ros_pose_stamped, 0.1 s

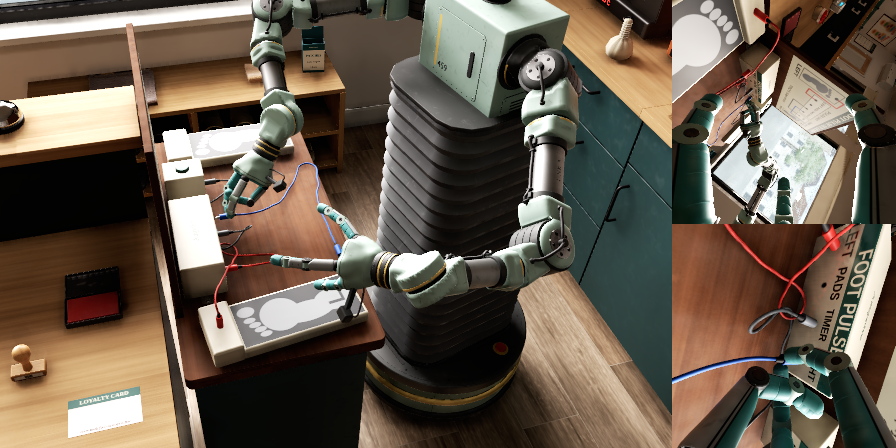R 638 -66 45, 65 19 -73, 73 -41 55, 18, tips 0 28 100, 11 3 142, -11 2 142. L 630 285 231, 44 -85 -28, 86 30 42, 142, tips 0 82 147, 71 -41 147, -71 -41 147. Base. Camera 1048 1059 1122, -38 -62 -68, -87 50 3
right_pose: {position: {x: 0.6381, y: -0.0659, z: 0.0453}, orientation: {x: 0.765, y: 0.530, z: 0.347, w: 0.118}}
right_gripper: {position: 0.0178}
right_thumb: {thumb_x: 0.0000, thumb_y: 0.0282, thumb_z: 0.1003}
right_index: {index_x: 0.0112, index_y: 0.0026, index_z: 0.1421}
right_middle: {middle_x: -0.0109, middle_y: 0.0018, middle_z: 0.1423}
left_pose: {position: {x: 0.6303, y: 0.2850, z: 0.2306}, orientation: {x: 0.561, y: 0.573, z: -0.189, w: 0.568}}
left_gripper: {position: 0.1421}
left_thumb: {thumb_x: 0.0000, thumb_y: 0.0820, thumb_z: 0.1466}
left_index: {index_x: 0.0711, index_y: -0.0410, index_z: 0.1465}
left_middle: {middle_x: -0.0711, middle_y: -0.0410, middle_z: 0.1466}
base: {forward: 0.0000, left: 0.0000, turn_left: 0.000}

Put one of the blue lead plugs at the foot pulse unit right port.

right_pose: {position: {x: 0.6460, y: -0.0677, z: 0.0449}, orientation: {x: 0.765, y: 0.530, z: 0.347, w: 0.118}}
right_gripper: {position: 0.0028}
right_thumb: {thumb_x: 0.0000, thumb_y: 0.0281, thumb_z: 0.1000}
right_index: {index_x: -0.0028, index_y: -0.0005, index_z: 0.1338}
right_middle: {middle_x: 0.0041, middle_y: -0.0003, middle_z: 0.1340}
left_pose: {position: {x: 0.6304, y: 0.2848, z: 0.2306}, orientation: {x: 0.560, y: 0.573, z: -0.189, w: 0.568}}
